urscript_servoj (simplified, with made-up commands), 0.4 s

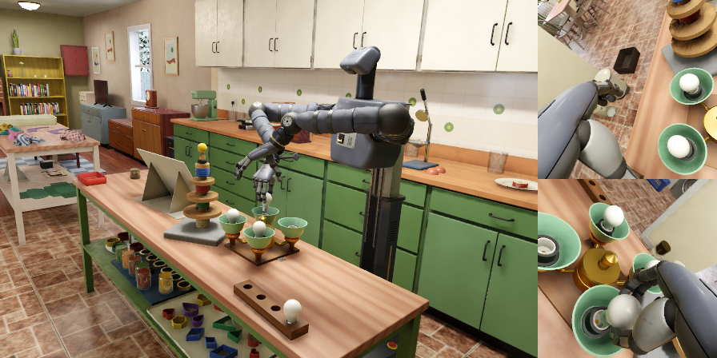R joints 92 41 -116 125 -142 49 -110, 447 -67 173, 1 0 -100, 80 60 1, 39, tips 14 18 124, 24 72 125, 6 72 125, -10 43 56, -22 42 51. L joints 107 47 -107 104 83 -49 28, 573 141 317, 0 0 -100, -83 56 0, 96, tips 15 22 117, 21 -116 118, 4 -117 119, -12 -117 116, -28 -112 97. Torso joints 745. Base. Camera 1110 1330 663, -42 -87 -26, -90 43 3
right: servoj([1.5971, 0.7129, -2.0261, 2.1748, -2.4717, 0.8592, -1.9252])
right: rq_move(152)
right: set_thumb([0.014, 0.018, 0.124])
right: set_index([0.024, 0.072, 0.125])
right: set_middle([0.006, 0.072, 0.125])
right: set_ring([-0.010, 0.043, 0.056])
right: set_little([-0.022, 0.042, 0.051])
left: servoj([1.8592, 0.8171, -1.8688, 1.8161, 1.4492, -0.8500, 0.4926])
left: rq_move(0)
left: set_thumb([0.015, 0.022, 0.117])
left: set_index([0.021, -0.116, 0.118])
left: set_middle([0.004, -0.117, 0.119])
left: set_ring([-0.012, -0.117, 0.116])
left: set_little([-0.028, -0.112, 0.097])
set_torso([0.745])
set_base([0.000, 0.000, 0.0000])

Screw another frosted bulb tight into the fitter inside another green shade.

right: servoj([1.5848, 0.7020, -2.0317, 2.1552, -2.4681, 0.8519, -1.9303])
right: rq_move(192)
right: set_thumb([0.015, 0.033, 0.122])
right: set_index([0.023, 0.066, 0.124])
right: set_middle([0.006, 0.063, 0.123])
right: set_ring([-0.010, 0.042, 0.056])
left: servoj([1.8593, 0.8170, -1.8688, 1.8166, 1.4487, -0.8503, 0.4935])
left: set_thumb([0.016, 0.022, 0.117])
left: set_little([-0.028, -0.113, 0.095])
set_base([0.000, 0.000, -0.0005])
